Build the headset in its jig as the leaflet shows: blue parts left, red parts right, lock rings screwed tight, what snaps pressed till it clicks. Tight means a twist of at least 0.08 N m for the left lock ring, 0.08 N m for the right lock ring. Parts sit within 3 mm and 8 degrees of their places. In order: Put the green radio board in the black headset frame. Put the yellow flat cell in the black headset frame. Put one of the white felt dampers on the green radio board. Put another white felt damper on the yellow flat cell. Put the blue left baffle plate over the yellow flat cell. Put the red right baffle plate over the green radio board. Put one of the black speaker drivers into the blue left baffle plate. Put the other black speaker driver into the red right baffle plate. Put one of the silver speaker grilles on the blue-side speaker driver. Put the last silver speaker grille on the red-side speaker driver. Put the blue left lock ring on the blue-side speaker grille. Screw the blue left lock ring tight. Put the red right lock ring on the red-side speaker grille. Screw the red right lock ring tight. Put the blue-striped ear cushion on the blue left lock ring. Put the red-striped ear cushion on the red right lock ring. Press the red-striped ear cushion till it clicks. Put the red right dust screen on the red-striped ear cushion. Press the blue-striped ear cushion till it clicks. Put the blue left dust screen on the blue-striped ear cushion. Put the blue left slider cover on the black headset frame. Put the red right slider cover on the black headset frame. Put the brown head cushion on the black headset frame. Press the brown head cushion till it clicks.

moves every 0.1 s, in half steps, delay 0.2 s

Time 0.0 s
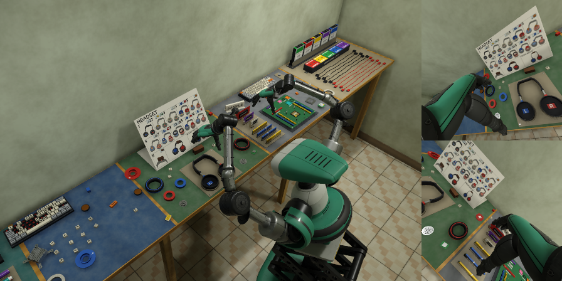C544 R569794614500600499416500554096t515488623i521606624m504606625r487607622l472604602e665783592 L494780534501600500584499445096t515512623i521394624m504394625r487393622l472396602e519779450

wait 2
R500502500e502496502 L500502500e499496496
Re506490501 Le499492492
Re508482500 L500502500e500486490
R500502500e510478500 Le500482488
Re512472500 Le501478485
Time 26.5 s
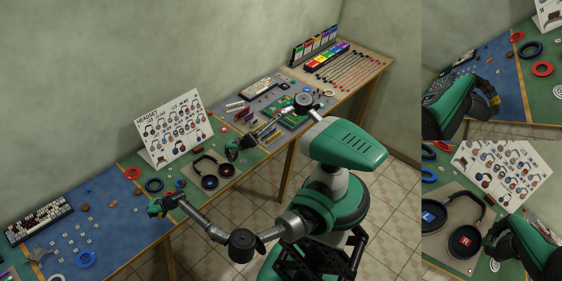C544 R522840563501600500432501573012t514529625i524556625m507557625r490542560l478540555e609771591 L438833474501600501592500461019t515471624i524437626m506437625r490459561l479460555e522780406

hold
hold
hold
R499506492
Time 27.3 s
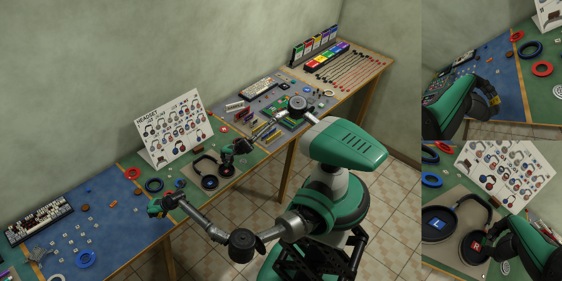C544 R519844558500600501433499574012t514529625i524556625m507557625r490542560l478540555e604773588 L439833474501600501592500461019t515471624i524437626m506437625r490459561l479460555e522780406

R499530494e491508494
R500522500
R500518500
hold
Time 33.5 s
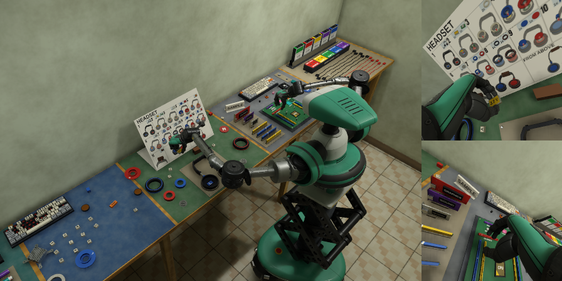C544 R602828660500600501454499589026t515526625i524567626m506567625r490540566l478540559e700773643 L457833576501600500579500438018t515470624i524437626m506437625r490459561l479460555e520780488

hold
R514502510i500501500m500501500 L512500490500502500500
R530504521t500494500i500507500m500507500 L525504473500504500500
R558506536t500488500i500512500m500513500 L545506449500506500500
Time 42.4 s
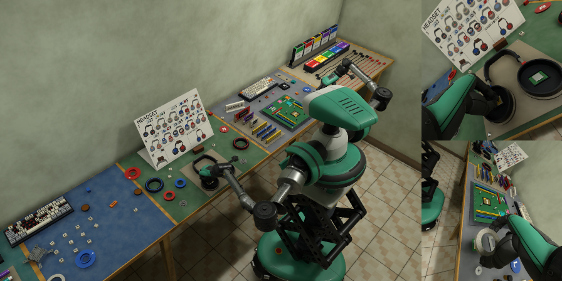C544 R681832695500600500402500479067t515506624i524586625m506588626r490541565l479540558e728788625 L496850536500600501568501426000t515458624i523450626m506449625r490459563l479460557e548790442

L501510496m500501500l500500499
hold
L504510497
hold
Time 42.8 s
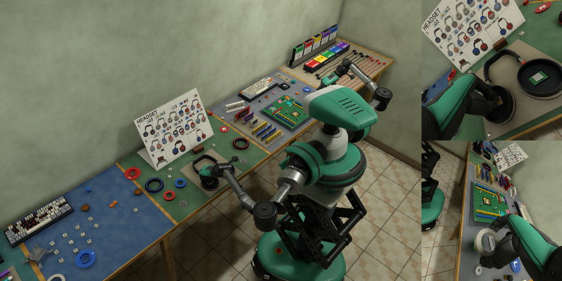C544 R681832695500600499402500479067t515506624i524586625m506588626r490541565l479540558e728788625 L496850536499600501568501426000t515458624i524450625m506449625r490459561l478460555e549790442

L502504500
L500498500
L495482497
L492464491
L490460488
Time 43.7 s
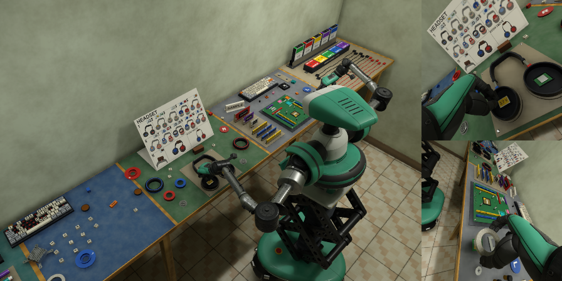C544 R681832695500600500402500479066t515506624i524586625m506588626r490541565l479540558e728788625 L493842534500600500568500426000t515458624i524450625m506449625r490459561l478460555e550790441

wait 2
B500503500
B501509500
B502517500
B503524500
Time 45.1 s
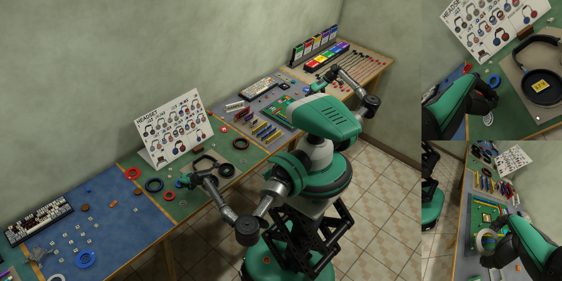C544 R656832676500600499402500479067t515505624i524586625m506588626r490541565l479540558e700788604 L468842516500600500568500426000t515458624i524450625m506449625r490459561l478460555e522790421

B507567500
B508569500
B508571500
B508571499
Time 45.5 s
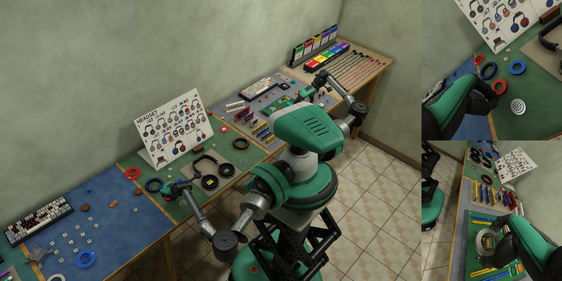C544 R634832661500600499402500479067t515505624i524586625m506588626r490541565l479540558e678788588 L446842500500600500568500426000t515458624i524450625m506449625r490459561l478460555e499790405

B508571499
B508570500
B507569500
B507567500
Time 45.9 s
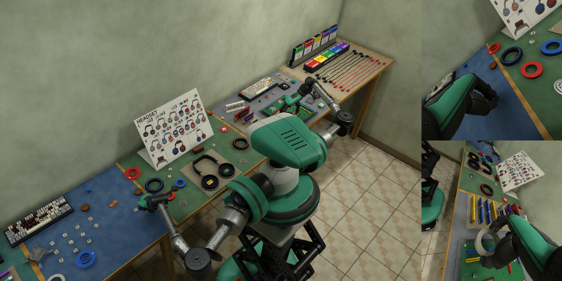C544 R609832643500600500402500479067t515505624i524586625m506588626r490541565l479540558e654788571 L421842483500600500567500426000t515458624i524450625m506449625r490459561l478460555e475790388

B507564500
B507560500
B506556500
B505552500
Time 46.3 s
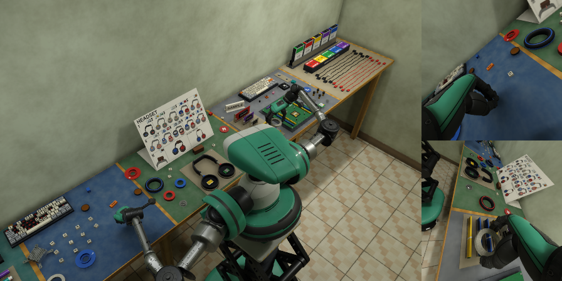C544 R587832627500600500402500479067t515505624i524586625m506588626r490541565l479540558e632788555 L399842467500600501567500426000t515458624i524450625m506449625r490459561l478460555e453790372

B505547500
B505541499
B504535499
B503529500
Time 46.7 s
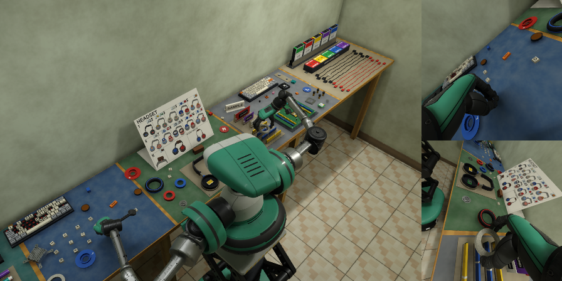C544 R570832615500600500402500479067t515505624i524586625m506588626r490541565l479540558e616788544 L382842454500600501567500426000t515458624i524450625m506449625r490459561l478460555e437790361

B502522500
B502515500
B501508500
Rt499501500
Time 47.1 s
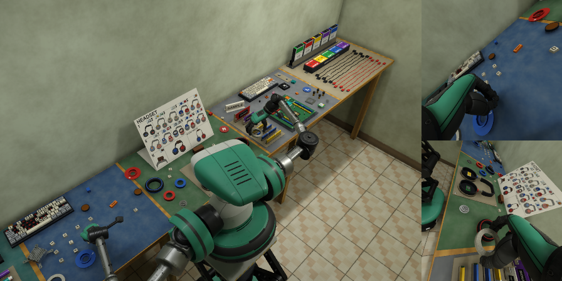C544 R561832608500600500402500480067t515505624i524586625m506588626r490541565l479540558e608788538 L372843448500600501567500426000t515458624i524450625m506449625r490459561l478460555e429790355

hold
hold
Rt500501500
hold
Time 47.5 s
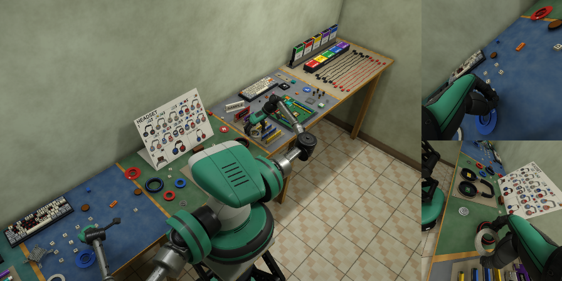C544 R560832608500600499402500480067t515505624i524586625m506588626r490541565l479540558e607788538 L372842448500600500567500426000t515458624i524450625m506449625r490459561l478460555e428790355

hold
hold
hold
Rt501501500 L490496488500502500500t500500501i500498500m500497500
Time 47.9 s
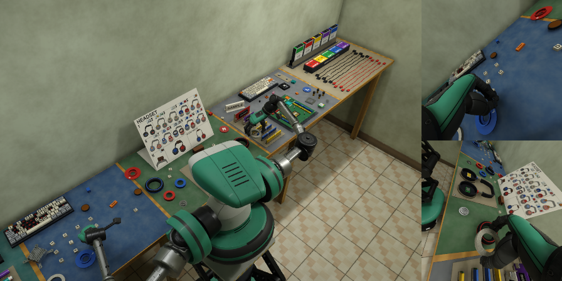C544 R560832608500600500402500480067t514505624i524586625m506588626r490541565l479540558e607788538 L372842447500600500567500426000t515458624i524450625m506449625r490459561l478460555e428790355

L474494472500504500500t500518503i502480503m501479503r500500502l501500501
L452492450500510500500t500539501i502465502m501463502l500500502
L434490433500514500500t500543499i500463501m500462500l500500503
L422492421500514500500i498470497m499473497r500500502l500500502e504508497
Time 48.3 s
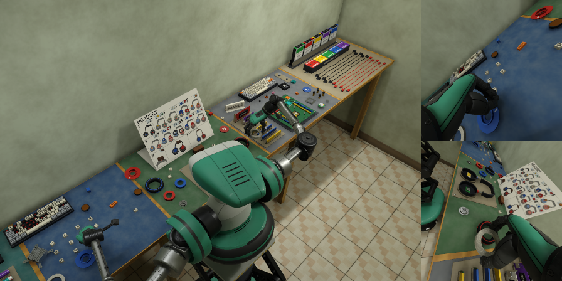C544 R560832608500600499402500480067t515505624i524586625m506588626r490541565l479540558e607788538 L368842444500600500566500425014t515467626i525439627m507437627r490459562l479460556e430790354

L419496418500516500500i498484497m499487498r500500502e496510503
L419500416498516500500l501500501e487508509
Rt500501500 L418502414498516502500r500500501
L419510418498516502500r500501501l500501501
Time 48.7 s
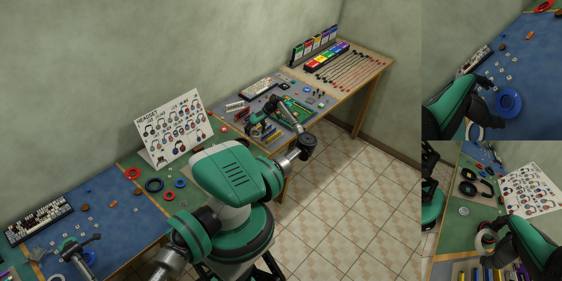C544 R560832608500600499402500480067t515505624i524586625m506588626r490541565l479540558e607788538 L353840428501600501557500418085t515504625i524403626m506403625r490459564l478460558e429791355

L425518425500516502500l500501501
L441524438498512500500r500501501
L459522455498508500500
L477512478
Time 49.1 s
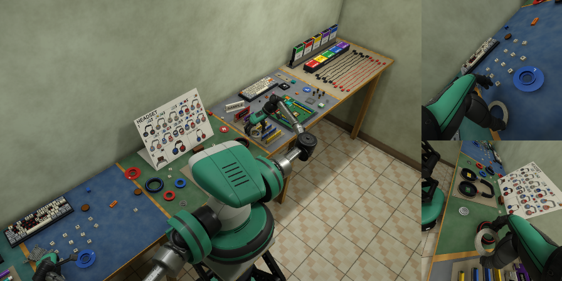C544 R560832608500600500402500480067t515505624i524586625m506588626r490541565l479540558e607789538 L337843412501600501548501412087t515505624i524402625m506403626r490459565l478461559e422790359

hold
hold
hold
L506508501
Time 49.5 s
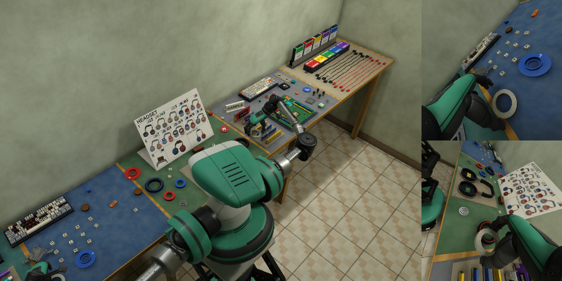C544 R560832608500600499402500480067t515505624i524586625m506588626r490541565l479540558e607789538 L333845408501600500545500411087t515505624i524402625m506403626r490460566l478461560e420790361

L511520502
L513530504500500502500
L511532502
L506528501
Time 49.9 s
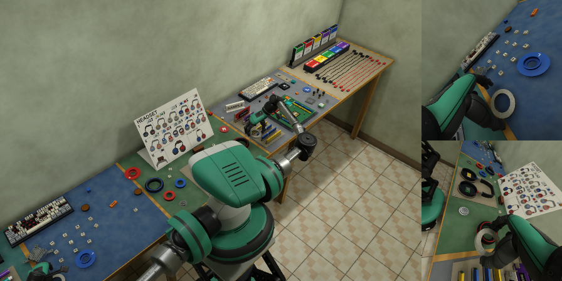C544 R560832608500600499402500480067t515505624i524586625m506588626r490541565l479540558e607788538 L334848408500600500545500411087t515505624i524402625m506403626r490460566l478461560e422790360

L502520500
hold
hold
hold
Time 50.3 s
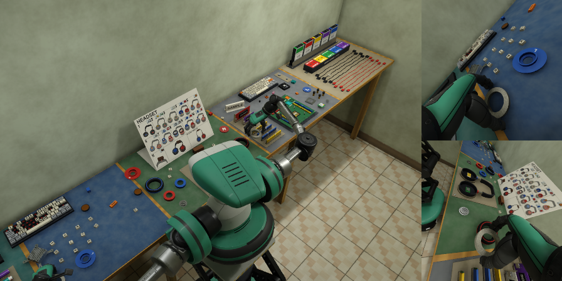C544 R560832608500600499402500480067t515505624i524586625m506588626r490541565l479540558e607789538 L335853408500600500545500411087t515505624i524402625m506403626r490460566l478461560e422790360

hold
L500500502t500497500i500504500m500502500
L500502502500500498500t500491500i500506500m500508500
L500502502t500490500i500506500m500510500
Lt500495500i500506500m500505500
Lt500499500i500501500m500500499
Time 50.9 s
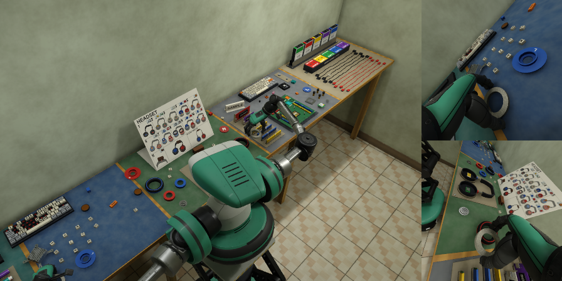C544 R560832608500600499402500480067t515505624i524586625m506588626r490541565l479540558e607788538 L335853408500600500545500411076t515499624i524407625m506407626r490460566l478461560e421790360

L500500500t500497500i500502500m500501499r500500499l501500499
Lm500501500r500500497l501500497
Lt500495500i500503500m500503500
Lm500504500r500500497
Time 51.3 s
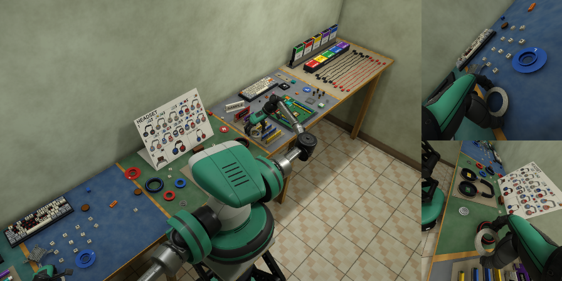C544 R560832608500600499402500480067t515505624i524586625m506588626r490541565l479540558e607788538 L335853408500600500545500411072t515496624i524410625m506409625r490460565l479461559e421790360

Lt500495500i500503500r500499498l500499498
L500498500r500499498
L500494500
L500480500
L500462500
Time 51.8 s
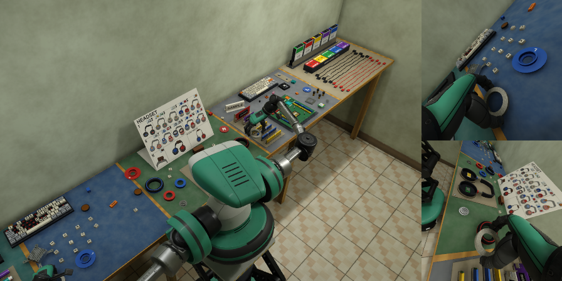C544 R560832608500600499402500480067t515505624i524586625m506588626r490541565l479540558e607788538 L335853408501600500545500411069t515495624i524411625m506411625r490459561l479460555e421790360

L502438502
L504418501e507504497
Rt499501500 L509400504
L512390510t500495500i500504500m500503500
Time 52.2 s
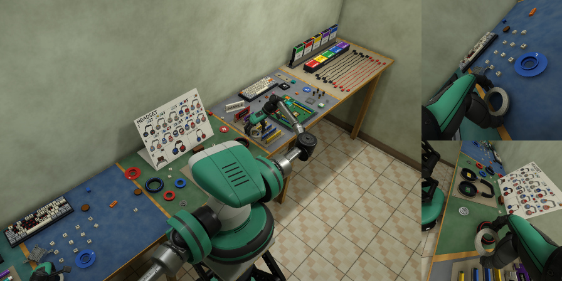C544 R560832608500600499402500480067t515505624i524586625m506588626r490541565l479540558e607788538 L336844409500600500545500411068t515495624i524411625m506411625r490459561l479460555e423790359

L517388513
Rt500501500 L517386515
L519384515i499502500
L519384515t500497500
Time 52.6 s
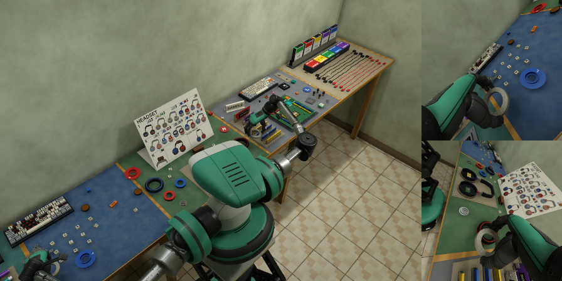C544 R560832608500600499402500480067t514505624i524586625m506588626r490541565l479540558e607788538 L338822411500600500545500411067t515494624i524412625m506412625r490459561l479460555e422789359

L521390516r500500501l500500501
Rt501501500 L527400523t500498500i500501500m500501500
L544426537r500500502
L562452549l501501501
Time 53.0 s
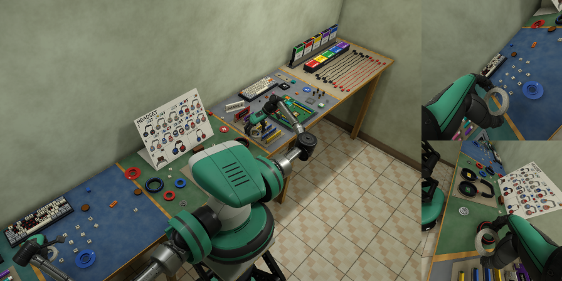C544 R560832608500600500402500480067t514505624i524586625m506588626r490541565l479540558e607788538 L342798414500600500545500411067t515494624i523413625m506412625r490459561l478460556e419786362

L579478562e510510488
L589492571500500500500r500500501l501500501e513514485
L591500574l500500501e512512488
L591500574e507506495
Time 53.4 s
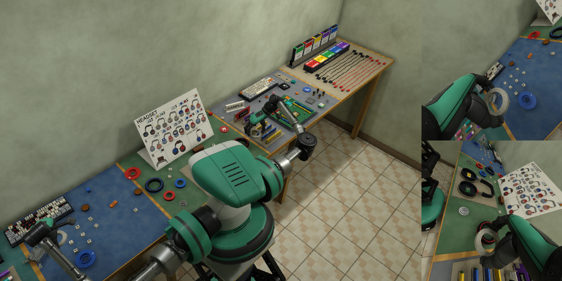C544 R560832608500600499402500480067t515505624i524586625m506588626r490541565l479540558e607788538 L356790425500600500545500411067t515494624i523413625m506412625r490459563l479461557e421787361

L592502576e502502498
L592502576e495498505
L592500576r500500501
L591500574
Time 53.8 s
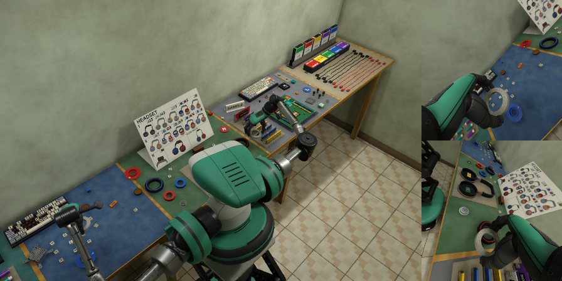C544 R560832608500600499402500480067t515505624i524586625m506588626r490541565l479540558e607788538 L375790441500600500546500411066t515494624i523413625m506412625r490459564l478461558e421788360

L591500574t499499500
L591500574
L591500574
L591500574t500499500
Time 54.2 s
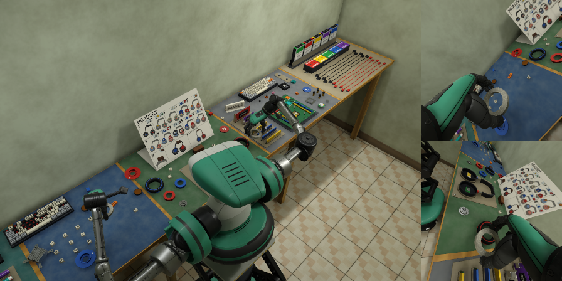C544 R560832608500600500402500480067t515505624i524586625m506588626r490541565l479540558e607789538 L394790456500600500546500411066t515494624i523413625m506412625r490459564l478461558e417784365

L591500574
L591500574e458460569
L591500574e460450579
L591498574
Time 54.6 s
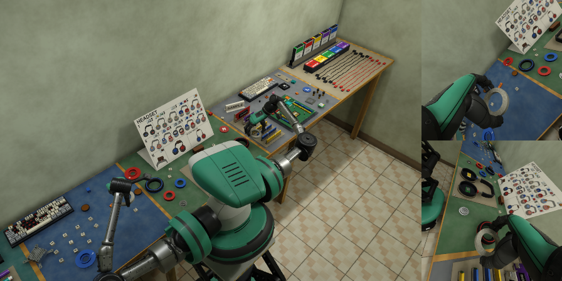C544 R560832608500600500402500480067t515505624i524586625m506588626r490541565l479540558e607788538 L413790472500600500546500411067t514494624i523413625m506412625r490459564l478461558e408778377

L591500574
L591500574
L591500574t501498500
L591500572e502446620
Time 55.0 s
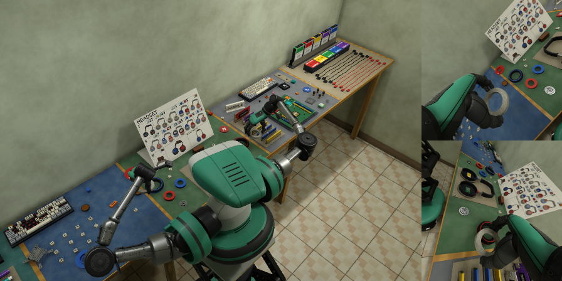C544 R560832608500600500402500480067t515505624i524586625m506588626r490541565l479540558e607788537 L432790487500600499546500411067t514494624i523413625m506412625r490459565l478461558e401767398

L591500574e514446617
L591500574e527450619
L591500574e536456615
L591500574e547458609
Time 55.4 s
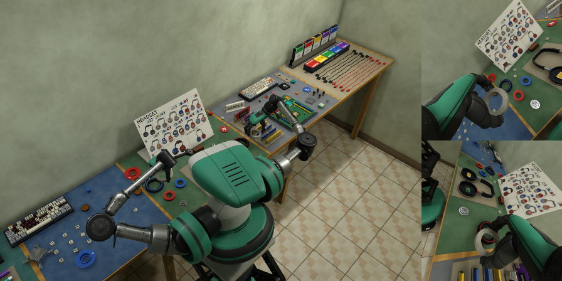C544 R560832608500600500402500480067t515505624i524586625m506588626r490541565l479540558e607788538 L450790503500600499546500411066t515494624i523413625m506412625r490459565l478461558e403756424

L591500574t500499500
L591498572
L586508569
L577520563
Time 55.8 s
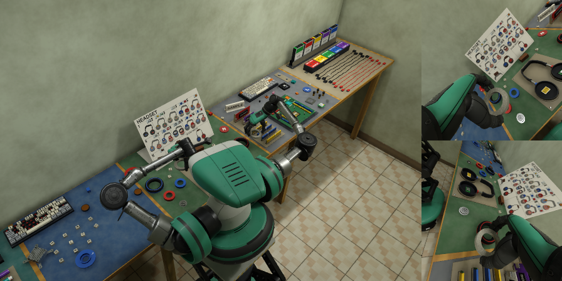C544 R560832608500600500402500480067t515505624i524586625m506588626r490541565l479540558e607788537 L469790518500600499546499411066t515494624i523413625m506412625r490459565l478461558e415748446

L560548550e546504560
L541574535e529518547
L527596523t499499500e515528538
L519608517e511536537
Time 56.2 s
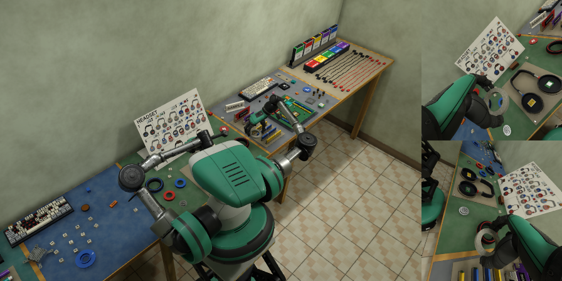C544 R560832608500600499402500480067t515505624i524586625m506588626r490541565l479540558e607788538 L484797530500600499546500411066t515494624i523413625m506412625r490459565l478461558e425749460

L517616513e511540537
L517614513e511544537
L516610511t500499500e513544534
Rt500501500 L514602512e517544534
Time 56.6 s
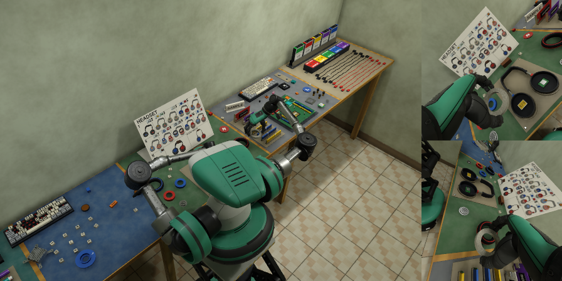C544 R560832608500600500402500480067t515505624i524586625m506588626r490541565l479540558e607788537 L489819534500600500546500411066t514494624i523413625m506412625r490459565l478461558e428757468

L512578508e507550525
L507550507e499552518
L505524503t501499500
L502508500
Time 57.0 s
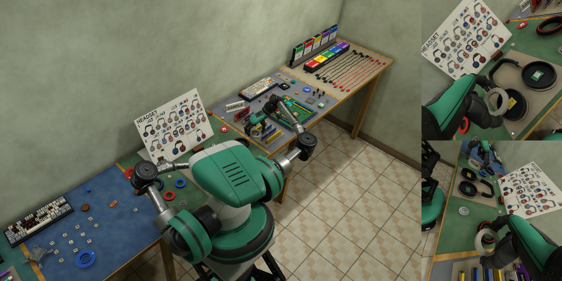C544 R560832608500600499402500480067t515505624i524586625m506588626r490541565l479540558e607788538 L491838536500600500546500411066t514494624i523413625m506412625r490459565l478461558e431767474

hold
hold
L506506501502502498500e498514502
L513514502504502497500e499526506
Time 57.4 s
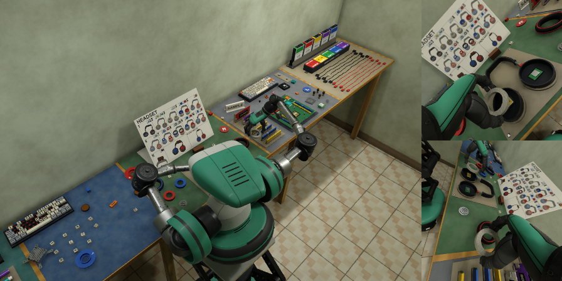C544 R560832608500600500402500480067t515505624i524586625m506588626r490541565l479540558e607788538 L492840537500600500546500411066t515494624i523413625m506412625r490459565l478461558e431768475

L516522501t500499500e504540511
L518526501504500499500e504548511
L513520502e501542508
L506516501e496532503
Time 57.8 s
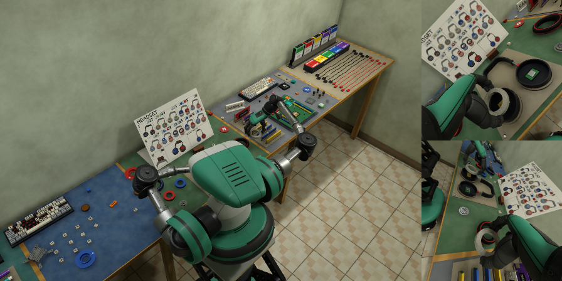C544 R560832608500600499402500480067t515505624i524586625m506588626r490541565l479540558e607788537 L494843537501600502545501411066t515494624i523413625m506412625r490459565l478461558e431776476

Lt499499500
hold
hold
hold
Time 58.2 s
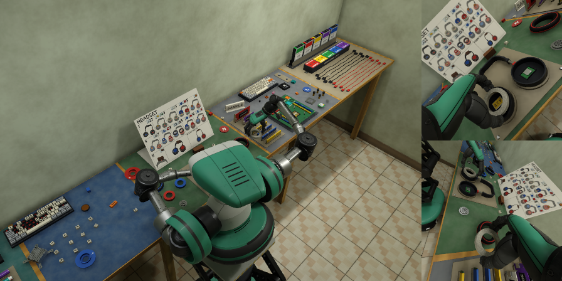C544 R560832608500600499402500480067t515505624i524586625m506588626r490541565l479540558e607788538 L496846537501600503545502411066t515494624i523413625m506412625r490459565l478461558e431780477

Le500508500
L500498500t501500500i500499500e496516499
Lt500501500m500499500e496520499
Lt500502500i500498500m500498500
